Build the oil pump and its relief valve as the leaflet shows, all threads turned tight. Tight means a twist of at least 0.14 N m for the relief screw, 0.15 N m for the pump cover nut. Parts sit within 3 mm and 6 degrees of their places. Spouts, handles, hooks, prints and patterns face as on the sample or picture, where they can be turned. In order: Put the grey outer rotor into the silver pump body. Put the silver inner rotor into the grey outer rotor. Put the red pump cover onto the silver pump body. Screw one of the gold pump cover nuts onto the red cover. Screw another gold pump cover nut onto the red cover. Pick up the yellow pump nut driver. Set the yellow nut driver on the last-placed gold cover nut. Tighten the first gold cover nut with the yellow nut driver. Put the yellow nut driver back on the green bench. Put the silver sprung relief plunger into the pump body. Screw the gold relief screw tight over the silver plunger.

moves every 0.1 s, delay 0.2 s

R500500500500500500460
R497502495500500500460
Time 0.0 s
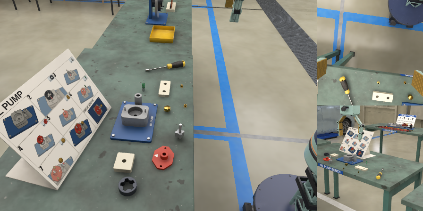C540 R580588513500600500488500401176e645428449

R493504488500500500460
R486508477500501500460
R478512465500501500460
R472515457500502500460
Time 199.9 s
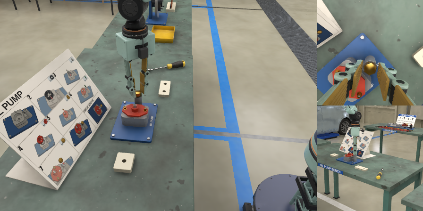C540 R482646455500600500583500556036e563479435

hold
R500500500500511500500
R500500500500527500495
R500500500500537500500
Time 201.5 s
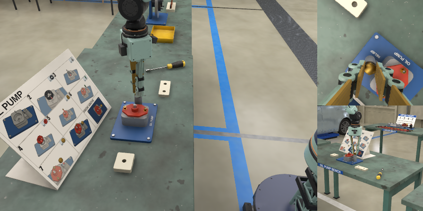C540 R482646455500600500533500406025e563479435

R500500500500540500500
R500500500500540500500
R500500500500540500500
R500500500500540500500
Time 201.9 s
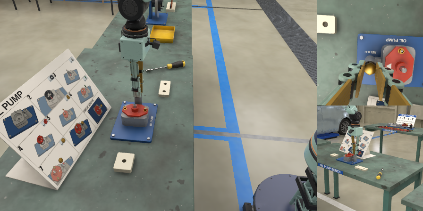C540 R482646455500600500472500404025e563479436

R500500500500540500500
R500500500500540500500
R500500500500540500500
R500500500500540500500
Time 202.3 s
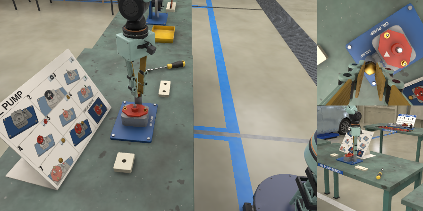C540 R482646455500600500426500432025e563479435

R500500500500540500500
R500500500500539500500
R500500500500539500500
R500500500500540500500
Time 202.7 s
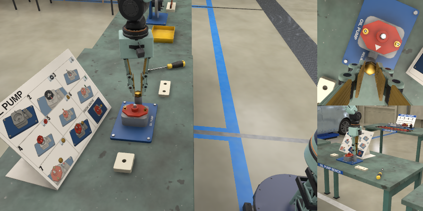C540 R482646455500600500400500495025e563479435

R500500500500540500500
R500500500500540500500
R500500500500540500500
R500500500500540500500
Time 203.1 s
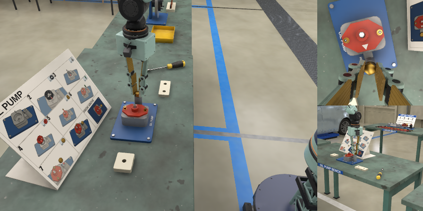C540 R482646455500600500416500554025e563479435

R500500500500540500500
R500500500500540500500
R500500500500538500500
R500500500500526500500
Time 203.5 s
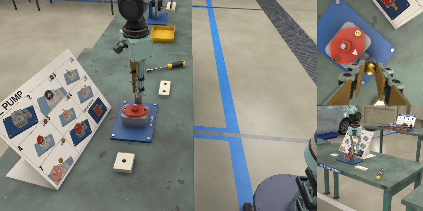C540 R482646455500600500463500593025e563479435

hold
hold
R500500500500500500511
hold
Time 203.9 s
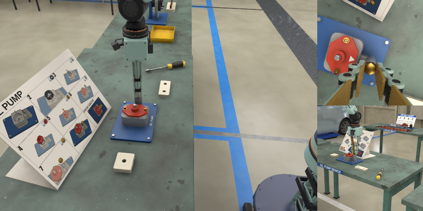C540 R482646455500600500493500600025e563479435

hold
hold
R500500500500499500500
R500500500500486500500
R500500500500470500500
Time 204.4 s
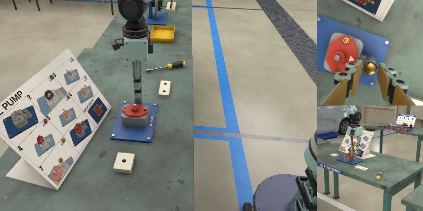C540 R482646455500600500493500600036e563479435

R500500500500461500500
R500500500500460500500
R500500500500460500500
R500500500500460500500
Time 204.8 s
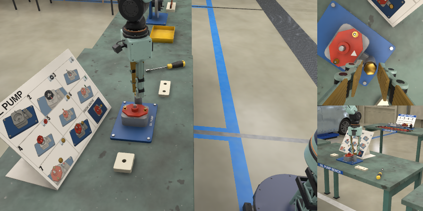C540 R482646455500600500456500590036e563479435

R500500500500460499500
R500500500500460499500
R500500500500460500500
R500500501500460500500
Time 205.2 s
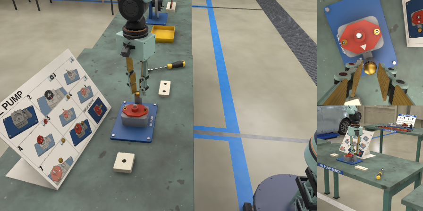C540 R482646455500600500412500548036e563479435

R500500500500460500500
R500501500500461500500
R500500500500461500500
R500500500500460500500
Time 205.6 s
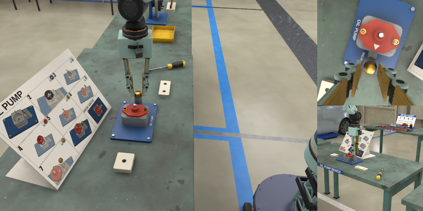C540 R482646455500600500400500495036e563479435

R500500500500460500500
R500499500500460500500
R500500500500460500500
R500500500500460500500
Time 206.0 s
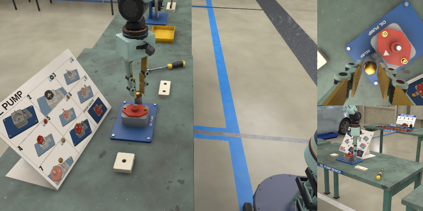C540 R482646455500600500426500432036e563479435

R500500500500461499500
R500500500500460499500
R500500500500460500500
R500500500500461500500
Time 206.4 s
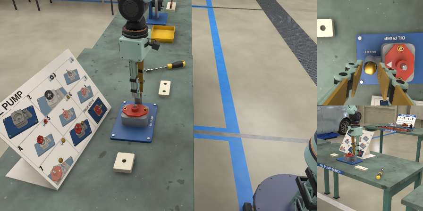C540 R482646455500600500479500402036e563479435

R500500500500461500500
R500501500500460500500
R500500500500460500500
R500499500500461500500
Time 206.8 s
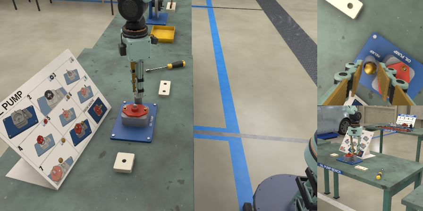C540 R482646455500600500532500405036e563479435

R500500500500460500500
R500500500500460500500
R500500500500460500500
R500500500500460500500
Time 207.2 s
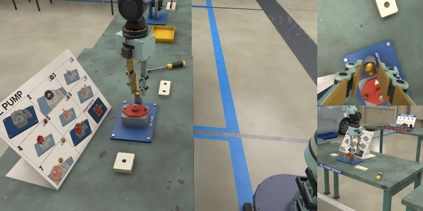C540 R482646455500600500586500449036e563479435

R500500500500460500500
R500500500500460500500
R501500500500461500500
R501500500500463500500
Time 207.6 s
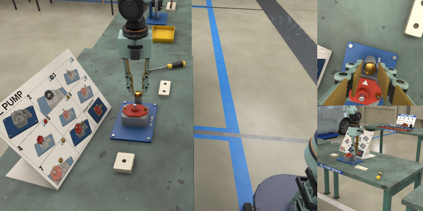C540 R482646455500600500600500501036e563479435

R500500500500477500500
hold
hold
hold
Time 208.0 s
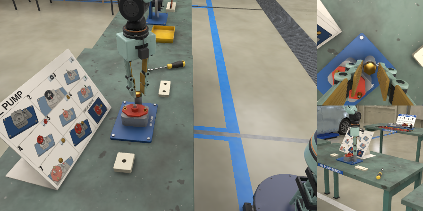C540 R482646455500600500583500556036e563479435

R500500500500500500485
hold
hold
hold
hold
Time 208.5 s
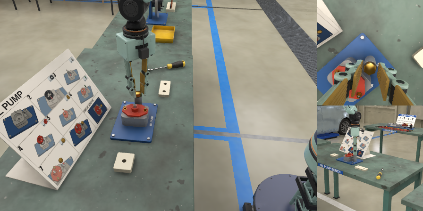C540 R482646455500600500583500556035e563479435

hold
R500500500500509500495
R500500500500526500500
R500500500500536500500
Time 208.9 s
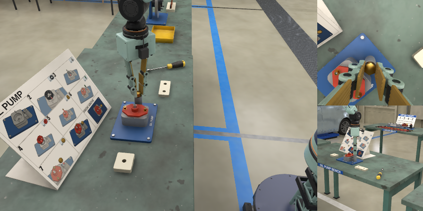C540 R482646455500600500584500554025e563479435

R500500500500539500500
R500500500500539500500
R500500500500539500500
R500500500500539500500
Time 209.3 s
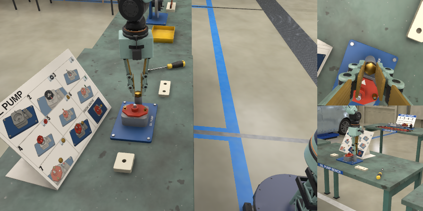C540 R482646455500600500600500503025e563479435

R500500500500539500500
R500500500500539500500
R500500500500539500500
R500500500500539500500
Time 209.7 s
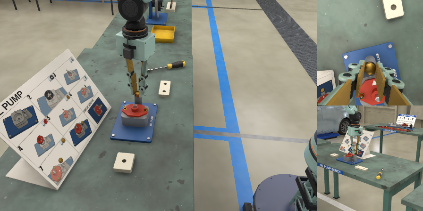C540 R482646455500600500588500452025e563479435

R500500500500539500500
R500500500500539500500
R500500500500539500500
R500500500500539500500
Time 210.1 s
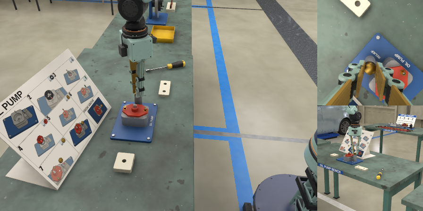C540 R482646455500600500544500410025e563479435

R500500500500539500500
R500500500500539500500
R500500500500540500500
R500500500500540500500
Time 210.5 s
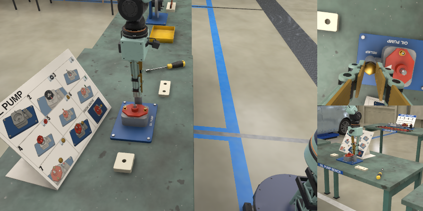C540 R482646455500600500478500402025e563479435

R500500500500539500500
R500500500500539500500
R500500500500539500500
R500500500500539500500
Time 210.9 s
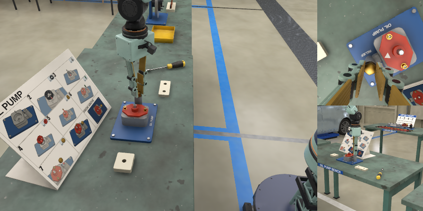C540 R482646455500600500426500433025e563479435

R500500500501539500500
R500500500501539500500
R500500500500539500500
R500500500499530500500
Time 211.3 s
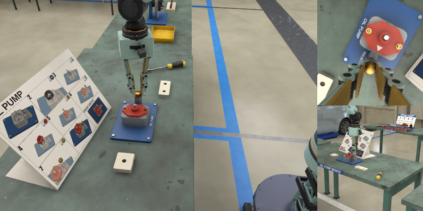C540 R482646455500600500401500487025e563479435

R500500500500514500500
hold
hold
R500500500500507500500
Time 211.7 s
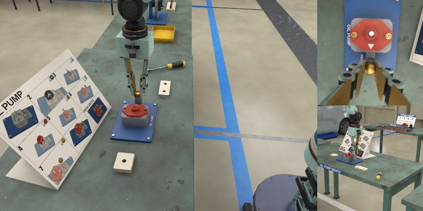C540 R482646455500600500402500522025e563479435

R500500500500515500500
R500500500500519500500
R500500500500519500500
R500500500500518500500
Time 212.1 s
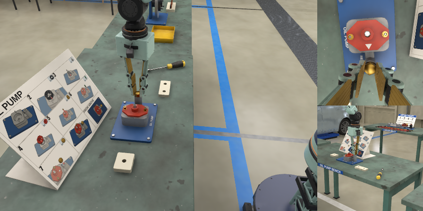C540 R482646455500600500407500536025e563479435

R500500500500518501500
R500500500500518500500
R500500500500517500500
R500500500500511500500
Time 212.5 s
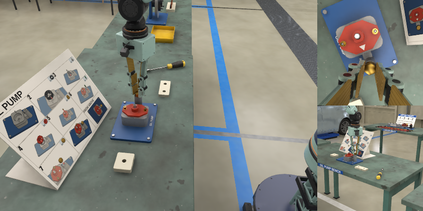C540 R482646455500600500421500562025e563479435

hold
hold
R500500500500504500500
R500500500500508500500
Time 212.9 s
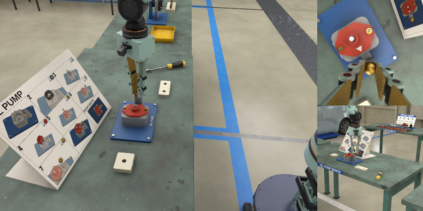C540 R482647455500600500430500571025e563479435

hold
R500500500500502500500
hold
hold
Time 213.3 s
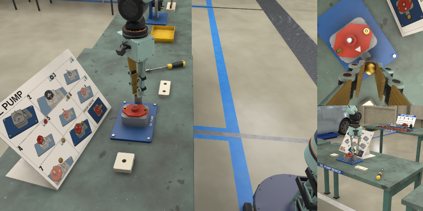C540 R482647455500600500435500576025e563479435

R500500500500500500511
hold
hold
hold
R500500500500497500500
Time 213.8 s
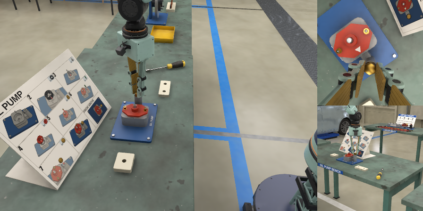C540 R482647455500600500436500577025e563479435

R500500500500483500500
R500500500500468500500
R500500500500462500500
R500500500500461500500
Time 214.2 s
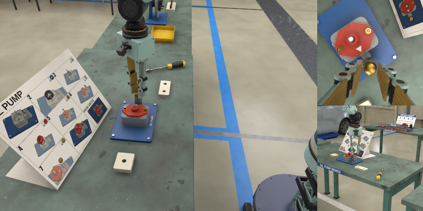C540 R482647455500600500427500569036e563479435

R500500500500461500500
R500500500500461500500
R500500500500461500500
R500500500500460500500
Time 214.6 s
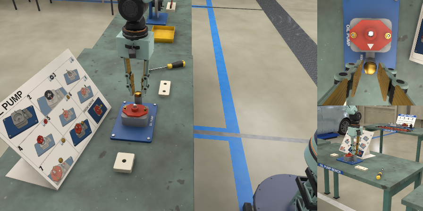C540 R482647455500600500401500516036e563479435

R500500500500460500500
R501500500500461500500
R501500500500461500500
R500500500500461500500
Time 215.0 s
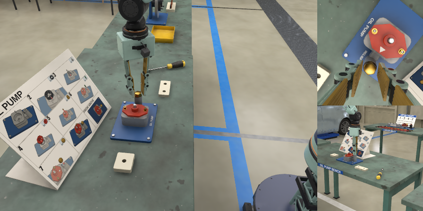C540 R481647455500600500410500456036e563479435

R499500500500462499500
R500500500500467499500
R500500500500481500500
hold
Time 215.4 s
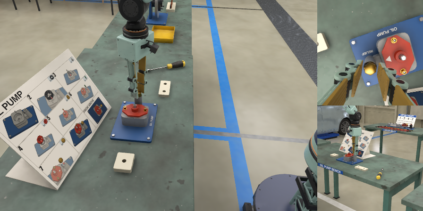C540 R482646455500600500451500413036e563479435

hold
R500500500500501500485
hold
hold
